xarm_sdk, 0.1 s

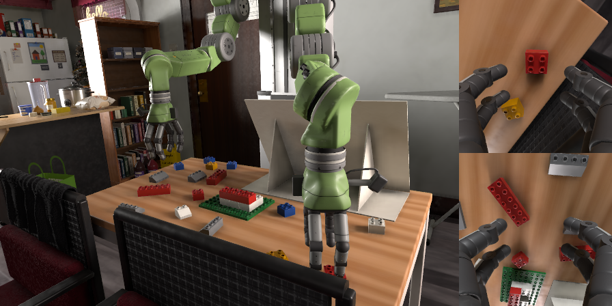R 348 -128 120, 0 -1 -100, -91 -41 0, 67, tips 19 -41 146, 18 42 147, -18 41 146, -18 -41 146. L 405 467 53, 0 0 -100, 75 66 0, 67, tips 18 42 147, 18 -42 147, -18 -41 146, -18 41 147. Base. Camera 820 741 358, -62 -74 -25, -76 65 -6
right.set_servo_cartesian([347.8, -128.3, 120.2, 179.9, -0.3, -65.8])
right.set_gripper_position(450)
right.move_thumb(18.9, -41.1, 146.4)
right.move_index(18.4, 41.7, 146.8)
right.move_middle(-18.4, 41.3, 146.4)
right.move_ring(-18.4, -41.5, 146.2)
left.set_servo_cartesian([404.8, 467.2, 52.9, -179.8, 0.1, 131.1])
left.set_gripper_position(453)
left.move_thumb(18.5, 41.6, 146.5)
left.move_index(18.4, -41.7, 146.7)
left.move_middle(-18.4, -41.5, 146.4)
left.move_ring(-18.4, 41.2, 146.8)
base.move(0.0, 0.0, 0.0)

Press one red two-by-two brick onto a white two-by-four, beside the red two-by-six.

right.set_servo_cartesian([347.9, -128.1, 120.2, 179.9, -0.3, -65.8])
right.set_gripper_position(453)
right.move_thumb(18.9, -41.3, 146.4)
right.move_index(18.4, 42.1, 146.9)
right.move_middle(-18.4, 41.6, 146.4)
right.move_ring(-18.4, -41.8, 146.2)
left.set_servo_cartesian([405.6, 467.9, 41.3, -180.0, 0.0, 131.1])
left.set_gripper_position(335)
left.move_thumb(18.5, 31.4, 146.5)
left.move_index(18.4, -31.5, 146.7)
left.move_middle(-18.4, -31.3, 146.4)
left.move_ring(-18.4, 31.1, 146.8)
base.move(0.0, 0.1, 0.0)
